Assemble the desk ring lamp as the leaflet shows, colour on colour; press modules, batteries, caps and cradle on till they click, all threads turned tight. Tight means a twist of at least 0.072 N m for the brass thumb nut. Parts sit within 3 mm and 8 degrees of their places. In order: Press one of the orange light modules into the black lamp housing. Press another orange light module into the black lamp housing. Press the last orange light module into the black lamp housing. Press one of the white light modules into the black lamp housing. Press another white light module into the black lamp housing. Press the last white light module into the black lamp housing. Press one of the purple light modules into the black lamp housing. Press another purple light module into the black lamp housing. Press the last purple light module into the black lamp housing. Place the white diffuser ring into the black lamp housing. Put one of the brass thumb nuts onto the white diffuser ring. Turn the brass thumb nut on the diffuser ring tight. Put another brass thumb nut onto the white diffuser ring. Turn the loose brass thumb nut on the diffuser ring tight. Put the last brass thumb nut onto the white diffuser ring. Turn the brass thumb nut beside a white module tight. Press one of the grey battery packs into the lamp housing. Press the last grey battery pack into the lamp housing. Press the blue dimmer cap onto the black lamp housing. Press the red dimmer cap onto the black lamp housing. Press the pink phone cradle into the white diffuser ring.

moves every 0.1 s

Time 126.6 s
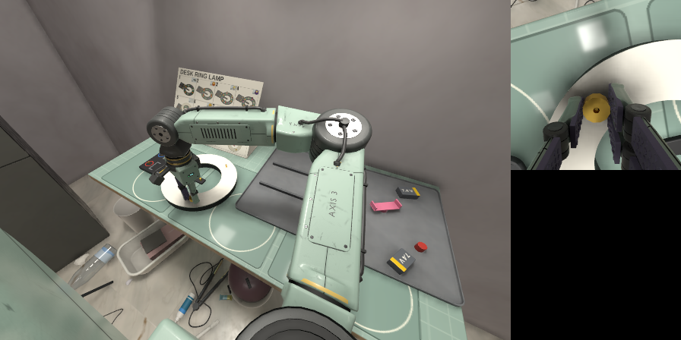C543 R451620347500600500437500578022e538553325 E528543

R500501500500555500500e498484495
R500501500500536500500
hold
R500501500500502500500
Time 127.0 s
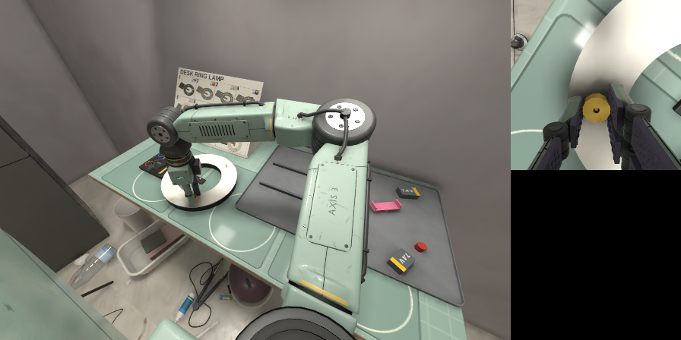C543 R451620347500600500486500599022e538549324 E528543

hold
hold
R500501500500499500510
R500501500500499500509
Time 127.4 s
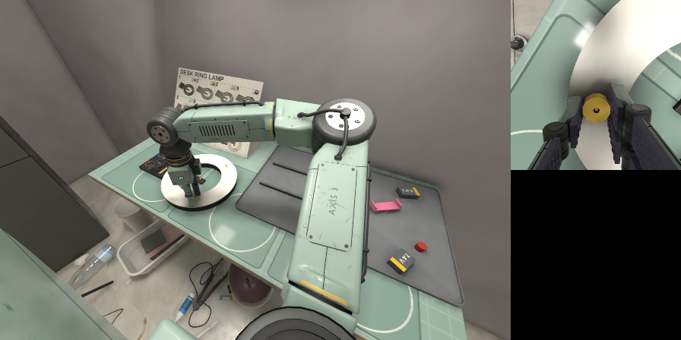C543 R451620347500600500486500599024e538549324 E528543

R500500500
hold
R500499500500496500500
R500500500500475500500
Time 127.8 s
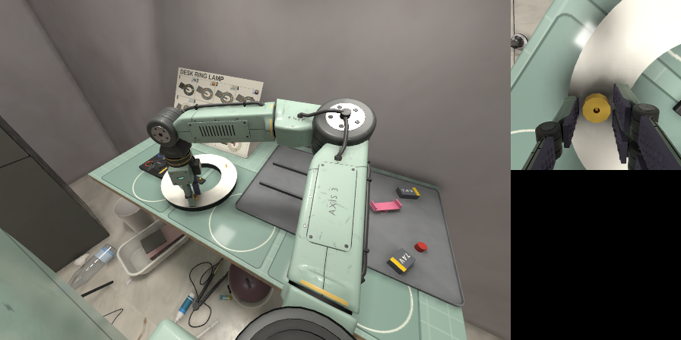C543 R451620347500600500484500599032e538549324 E528543

R500500500500453500500e502513504
R501500501500443500500
R501500501500441500500e502514504
R500500500500440500500
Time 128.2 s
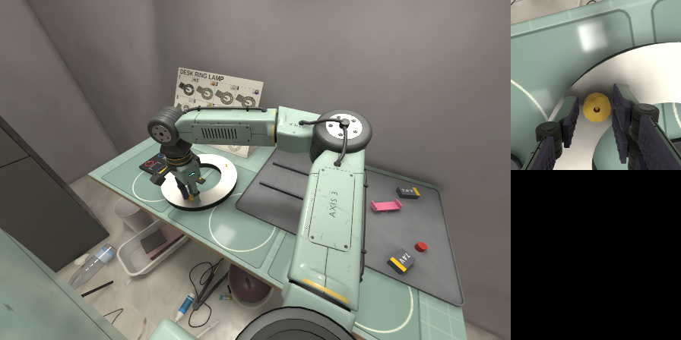C543 R451620347500600500419500559032e539555326 E528543

R500500500501441500500e499514504
R500500500501441500500
R500500500500440500500e500512503
R500500500500440500500
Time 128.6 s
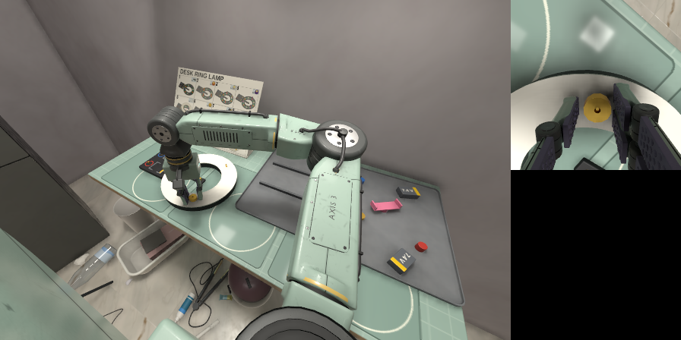C543 R451620347500600500403500475032e540561327 E528543

R499500500500440500500e499511503
R500501500500440499500
R499500501500440500500e499509502
R500500500500441500500
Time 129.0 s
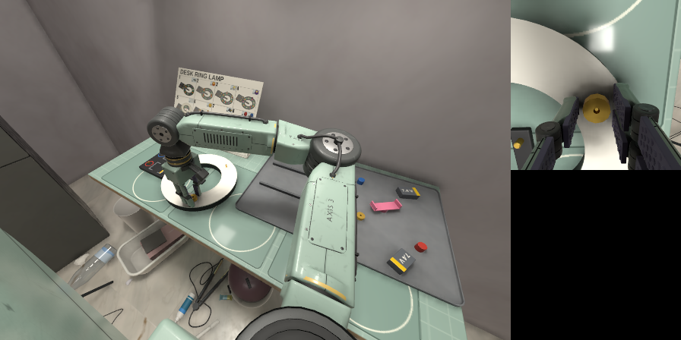C543 R451620347500600500459500409032e539566328 E528543

R500500500500440500500e498509502
R499500500501441500500
R499500500501440500500e500507501
R500501500500440500500
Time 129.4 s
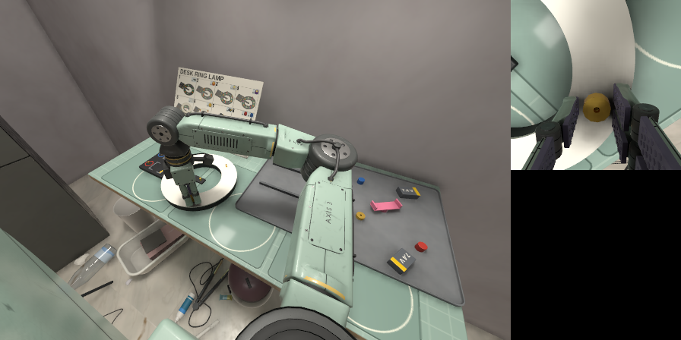C543 R451620347500600500544500410032e539570329 E528543

R500500500500440500500e500507501
R500500500500440500500
R500500499500441500500e499507501
R500500499500442500500
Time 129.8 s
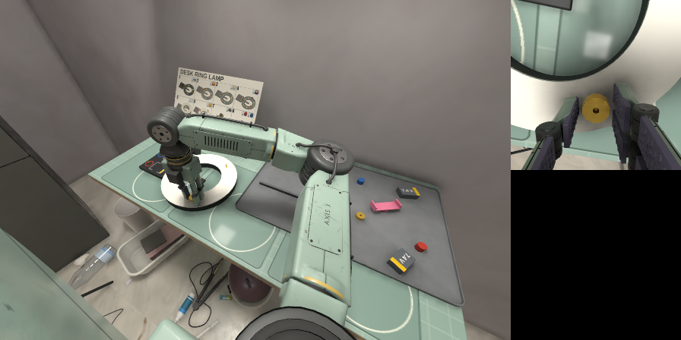C543 R451620347500600500598500479032e539574330 E528543

R500500500500445500481e498505501
R500500500500466500500
R500500500501488500500
hold
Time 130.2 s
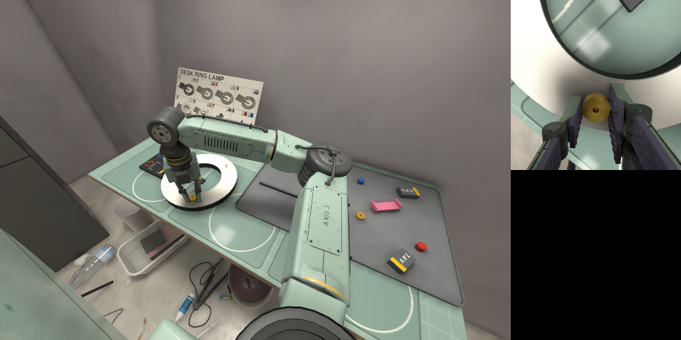C543 R451620347500600500595500532023e538575330 E528543

hold
hold
R500500500500504500500
R500500500500525500500
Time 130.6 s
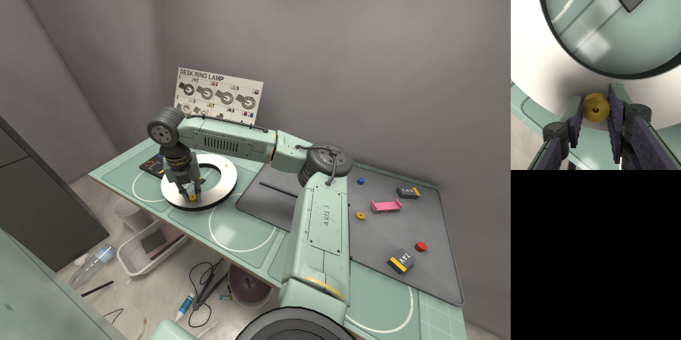C543 R451620347500600500596500530023e538575330 E528543

R500500500500547500500e501493499
R500500501500558500500
R500500501500558500500e501492499
R500500501500560500500
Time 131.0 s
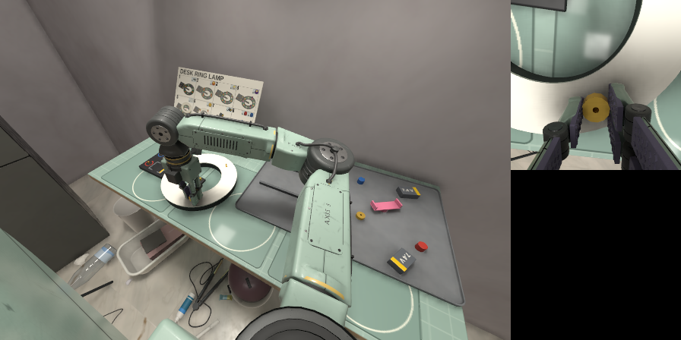C543 R451620347500600500589500454022e538572329 E528543

R500500501500559500500e501492499
R500500501500560500500
R500500501500560500500e502490498
R501500501500559500500
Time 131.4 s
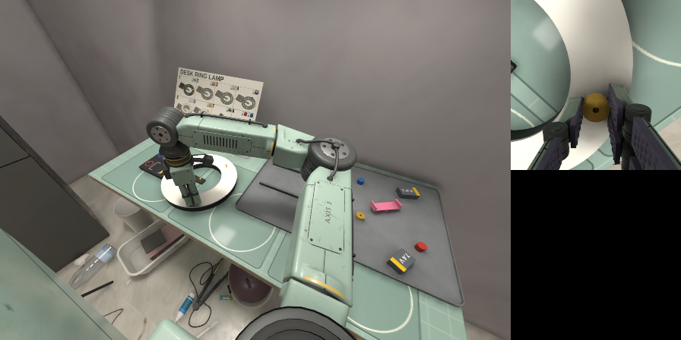C543 R451620347500600500521500402022e539569329 E528543

R501500501500560500500e502491498
R501500501500560500500
R501501501500560500500e503489497
R501501500500560500500
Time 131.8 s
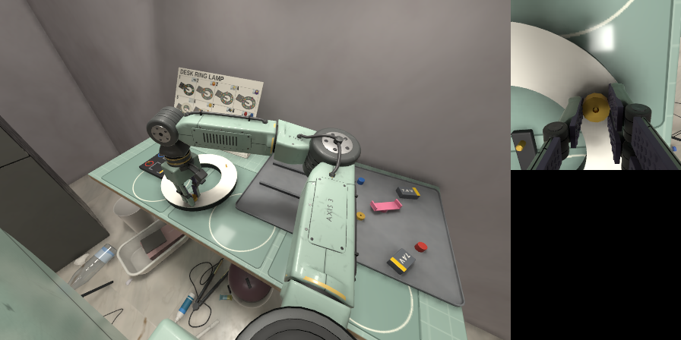C543 R451620347500600500436500423022e539565328 E528543

R501501500500559500500e501488497
R501501500500559500500
R501501500500559500500e501488497
R501501500500560500500
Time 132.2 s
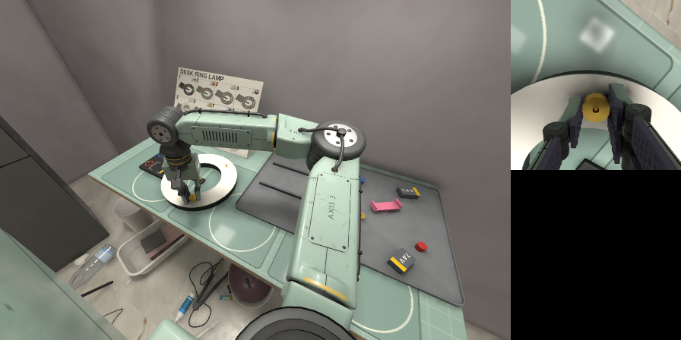C543 R451620347500600500400500500022e539560327 E528543

R501501500500560500500e500486496
R501501500500560500500
R501501500500558500500e498485496
R500501500500559500500
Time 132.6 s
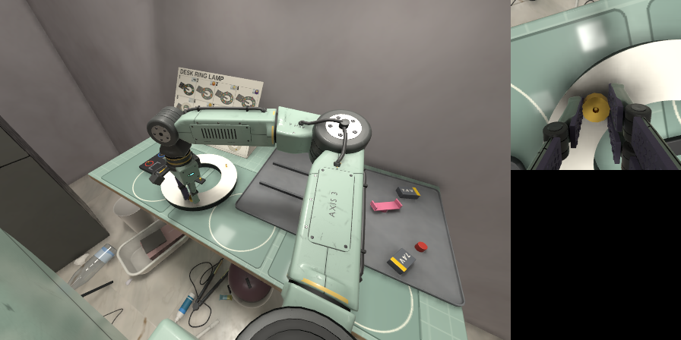C543 R451620347500600500437500577022e539554325 E528543

R500501500500556500500e497484495
R500501500500535500500
R500501500500514500500
hold
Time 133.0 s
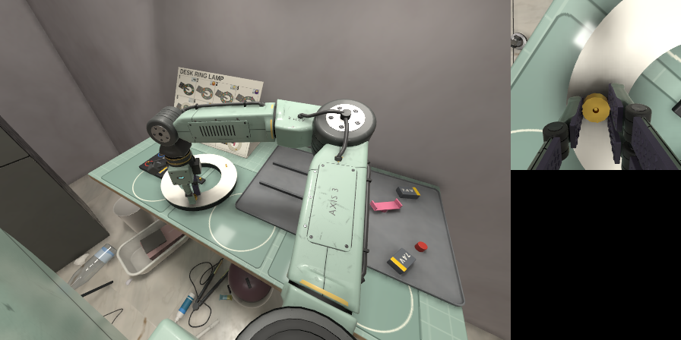C543 R451620347500600500485500599023e538549324 E528543

hold
R500501500500501500510
hold
hold
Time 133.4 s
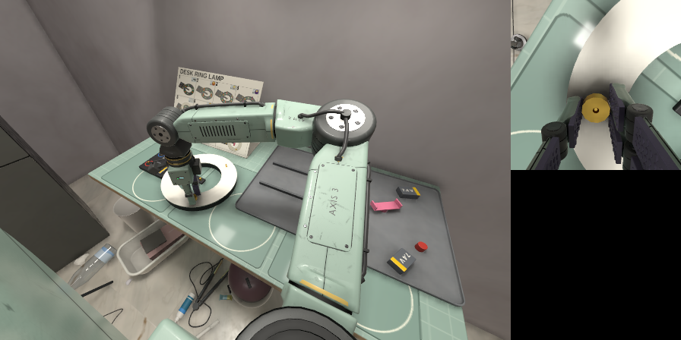C543 R451620347500600500486500599027e538549324 E528543

hold
R501497500
R503489499500499500500
R509480499500497500500
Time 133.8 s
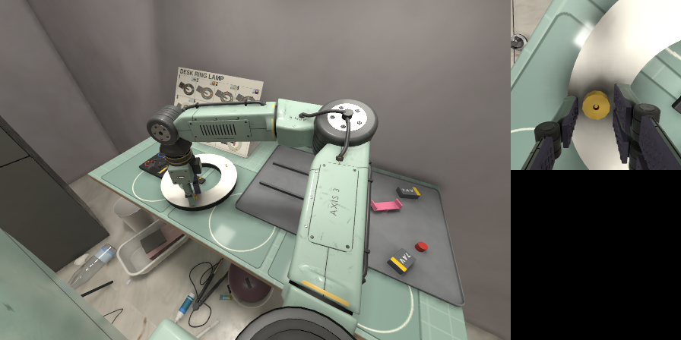C543 R452618347500600500485500599033e539549323 E528543

R524478497500493500500e523501491
R541481496500489500504e538509486
R552489495500486500500e546512480
R557496494499485499500e548513475
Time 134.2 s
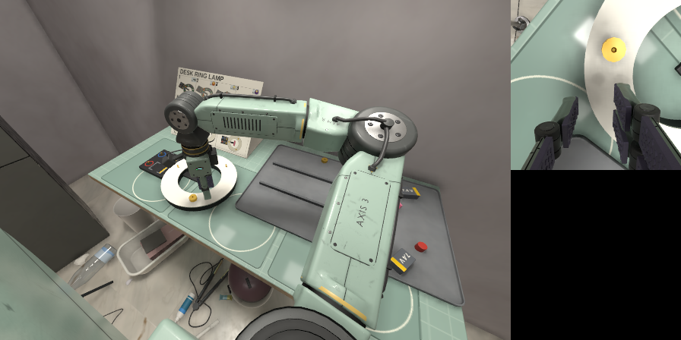C543 R467610346499600501471499596033e553551317 E528543

R560500494499484499500e549512469
R560501494499484499500e546512466
R561500494500484499500e543513463
R560500494500484500500e540514460
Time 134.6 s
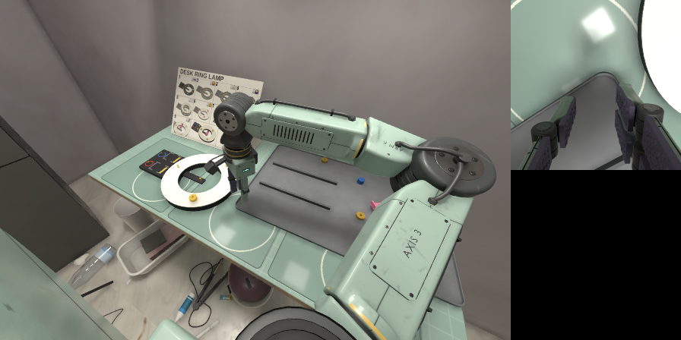C543 R493610343500600501449499586037e574557302 E528543

R559501494499484500500e535513459
R560501494499484499500e532515458
R560501494500484499500e527517459
R558500494500484499500e523512458
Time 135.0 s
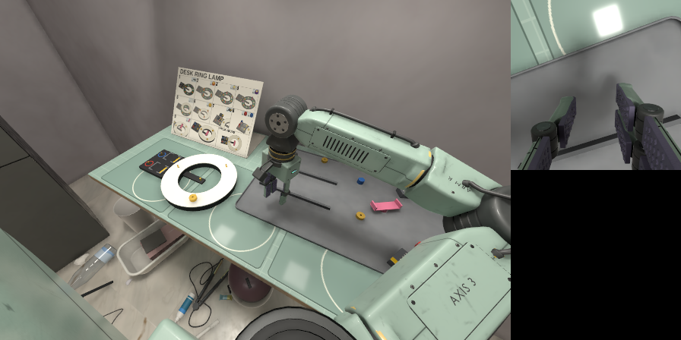C543 R519610340499600500430499571037e589564283 E528543

R558500494500484499500e518497454
R560500494499484499500e515497455
R559500494499485499500e513506460
R559501495500484499500e509497459
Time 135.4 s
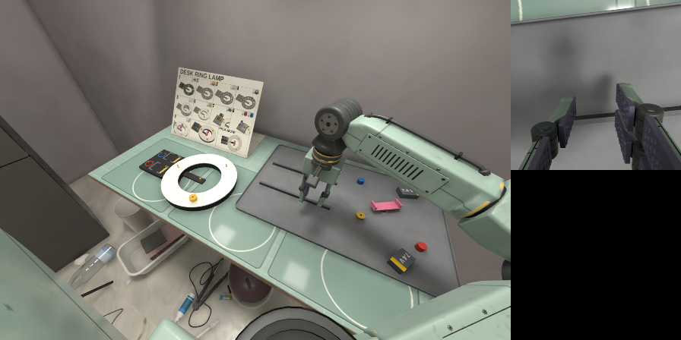C543 R544610338499600500415500553037e596565265 E528543

R560500494500484499500e506495462
R559499494500484499500e505502468
R557502495500485500500e504508475
R550505495500487499500
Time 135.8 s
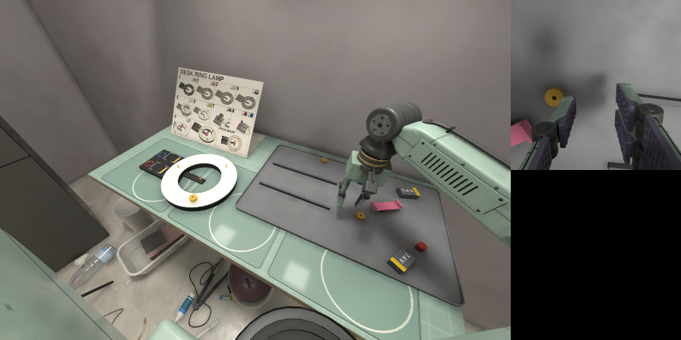C543 R570611335499600500405499532037e598566250 E528543

R534508496500491499500
R519510498500494499500
R509508500
R503504500500499499500
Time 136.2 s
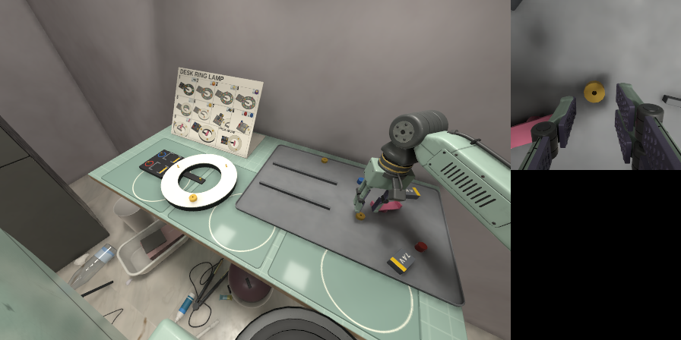C543 R580614334500600500403500522037e598570247 E528543

R501501500
hold
hold
hold
R499512501
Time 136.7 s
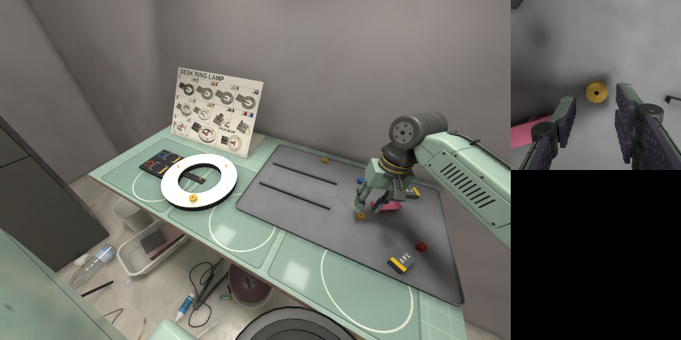C543 R581614334500600500402500522037e599570247 E528543

R499523501
R499526500
R500521500500500500476e501509497
R500513500e500502499
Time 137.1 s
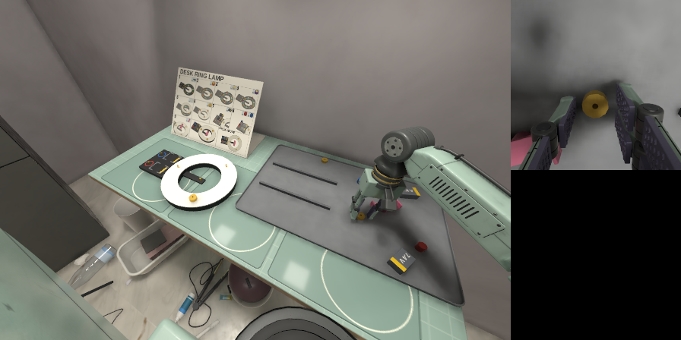C543 R580624334500600500402500522037e599575247 E528543

Re500500499
hold
hold
hold
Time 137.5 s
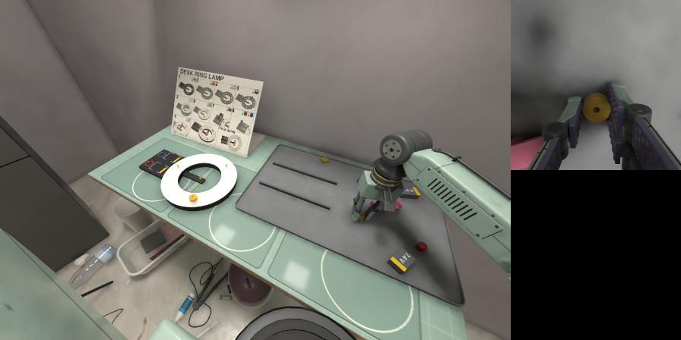C543 R580625334500600500402500522023e599574246 E528543

hold
hold
R500498500
R499488500500499500500
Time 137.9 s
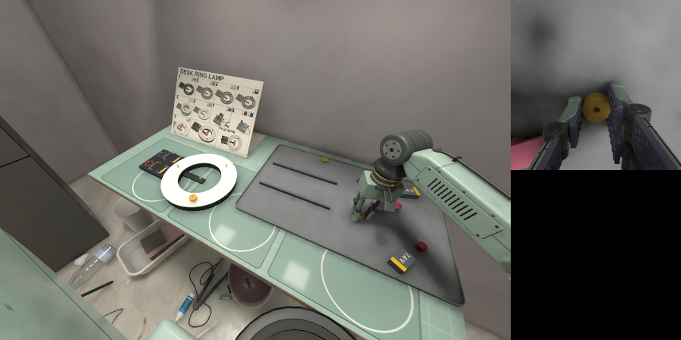C543 R580625334500600500402500522022e599574246 E528543

R495476501500496500500
R482468506500487500500
R468468511500477500500e495473521
R454478516500467500500e493470527
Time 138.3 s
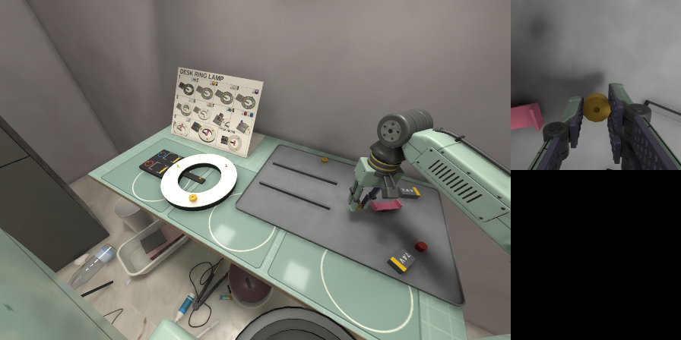C543 R573613337500600500400500503022e598567251 E528543

R446491518500461500500e493485535
R441498520500457500500e493500542
R441500520500457501500e490502545
R441500519500457501500
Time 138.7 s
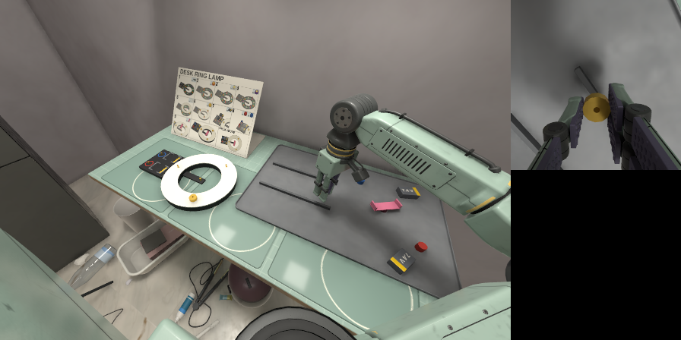C543 R548610345500600500417500444022e594564268 E528543

R442500519500457500500
R441500520500457500500e479503550
R440500520500457501500e475502549
R441500519500457501500e472503547
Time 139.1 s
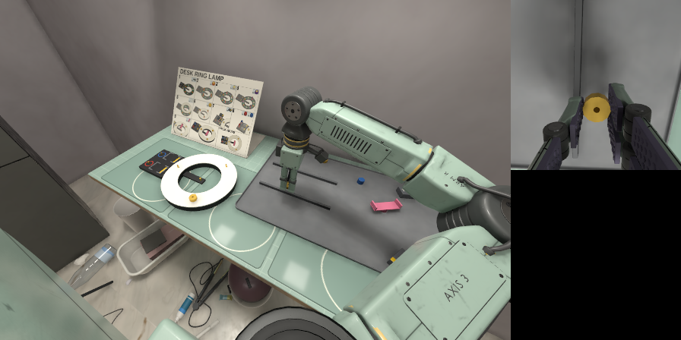C543 R523610353500600499467500406022e585565290 E528543

R441500520501457501500e467503547
R441500520501457501500e464504545
R441500520501457500500e460504543
R441500520501457500500e457503540
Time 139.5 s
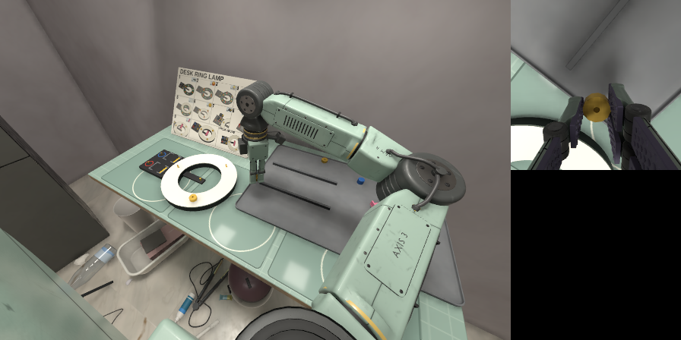C543 R497610362500600499531499405022e569566310 E528543

R443500519501458501500e456503535
R442500519500457501500e451502533
R443501520501458500500e449501529
R442500520501458500500e447501525
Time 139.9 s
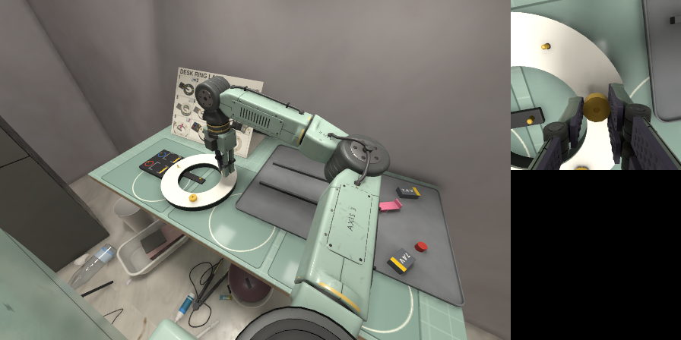C543 R472611370501600499582499443022e547567325 E528543

R443499520501458501500e446501521
R442500520501457501500e443500517
R443500520501458501500e441500513
R445500519501460501500e442500508
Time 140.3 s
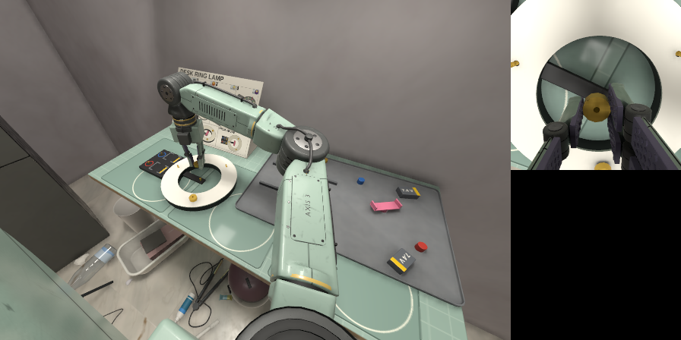C543 R446610378500600499600500504022e522567333 E528543

R451500518502463501500e445498504
R463501513502472501500
R475501510501481500500
R489501506501491500500
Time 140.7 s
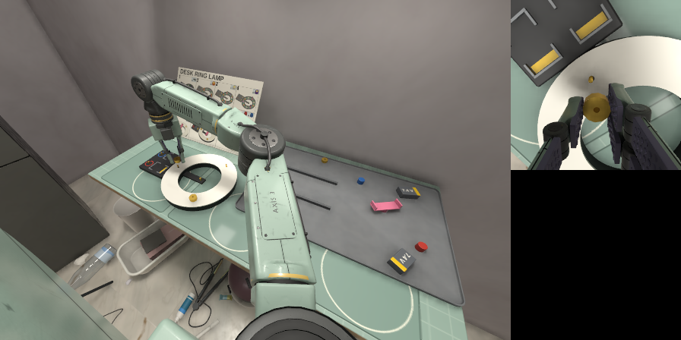C543 R430611384501600499589500545022e502567333 E528543

R496500503
R500500501501499501500
hold
hold
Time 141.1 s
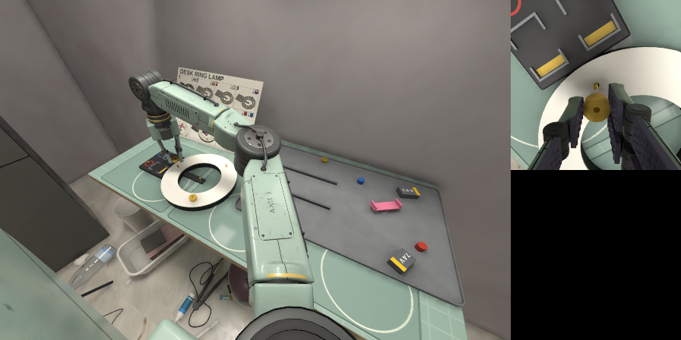C543 R428611385500600500587500549022e501567333 E528543

hold
R500502502500494500500
R499505503500487500500
R498509503500483500500
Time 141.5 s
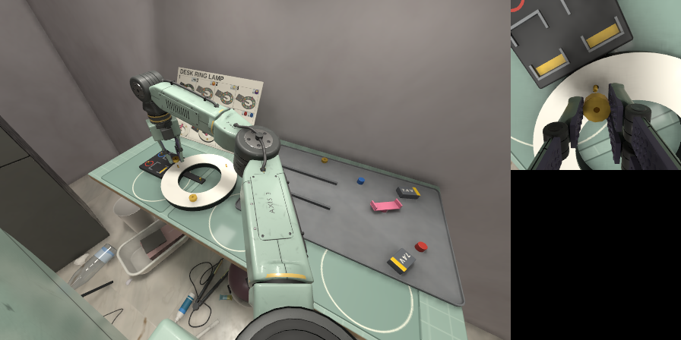C543 R428612385500600500582500557022e500568333 E528543

R497511503500482500500
R498513502500487500500
R499513501500495500500
R500511500
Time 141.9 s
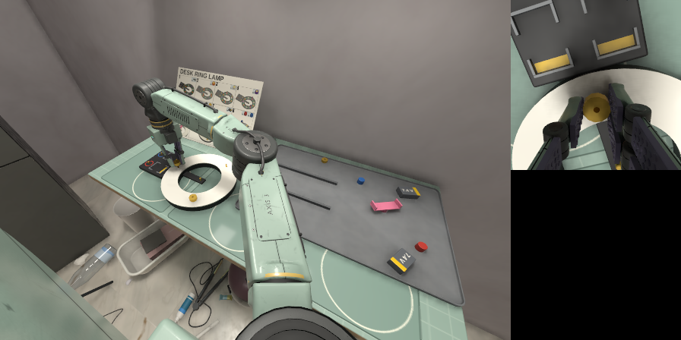C543 R427617386500600500571500571022e500571334 E528543

R500509500e503501500
R500506500
R501502501500504500500
R500502501500524500500
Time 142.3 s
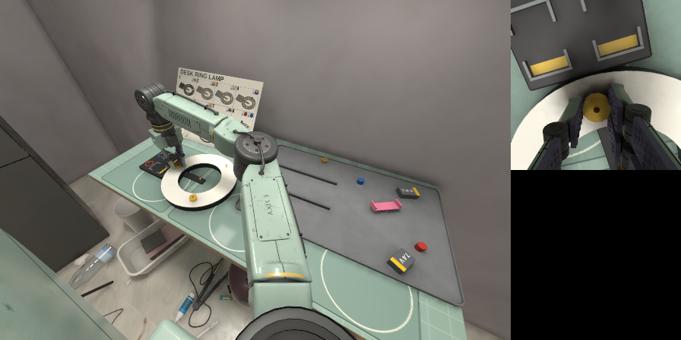C543 R427620386500600500572500569022e500572334 E528543

R500502501500547500500
R500502501500558500500e500499500
R500502501500560500500
R500502501500559500500
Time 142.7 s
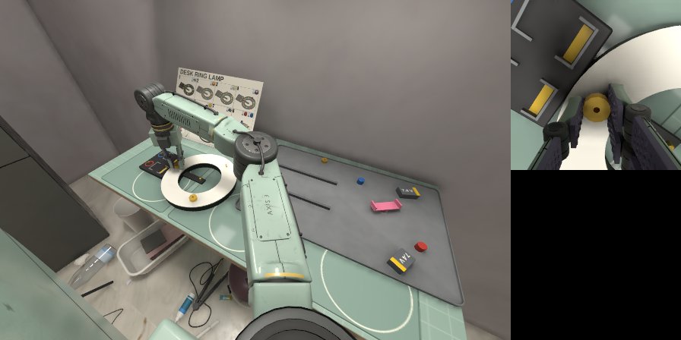C543 R427620386500600500600500501022e500572334 E528543

R500502501500561500500e500500500
R500502501500560500500
R500502501500561500500e499498500
R500502501500561500500
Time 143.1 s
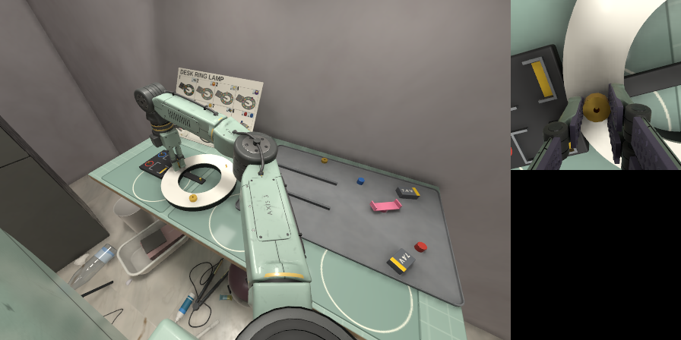C543 R427620386500600500564500423022e500571334 E528543

R500502501500561500500
R500502501500560500500e499498500
R500502501500560500500
R500502501500561500500
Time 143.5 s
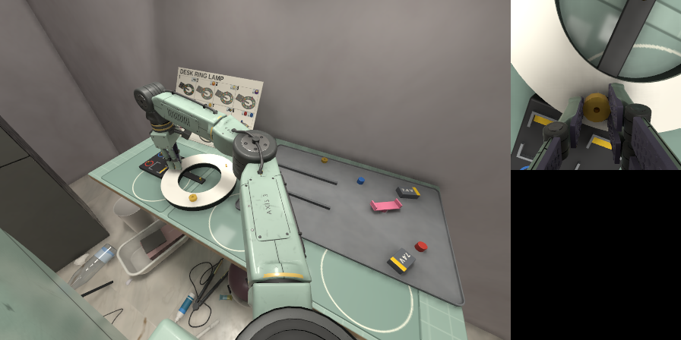C543 R427619387500600500480500402022e499571334 E528543

R500502501500560500500e500500500
R500502501500559500500
R500502501500561500500e502498499
R500502501500559500500
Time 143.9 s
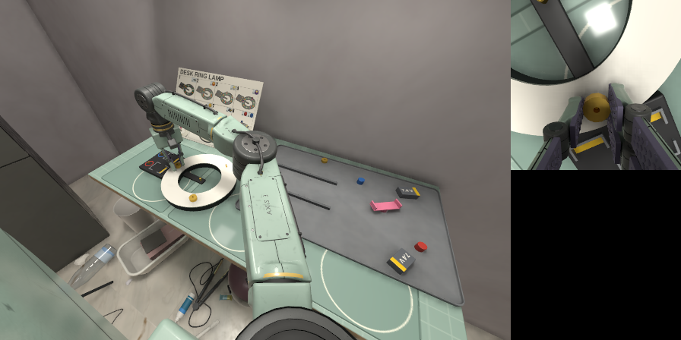C543 R427620386500600500412500453022e500571334 E528543

R500502501500560500500
R500502501500560500500e502498499
R500502501501560500500
R500502501501560500500
